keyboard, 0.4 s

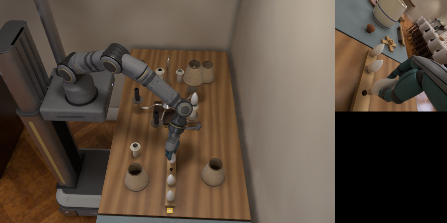R 24 1033 655, 0 100 0, -50 0 -87, 13, tips 13 21 104, 13 55 105, 6 37 55. Base. Camera 1165, 0 76 65, 100 -1 0

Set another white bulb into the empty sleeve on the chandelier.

> d15 r66 w60 q10 x13 middle 0 1 -1
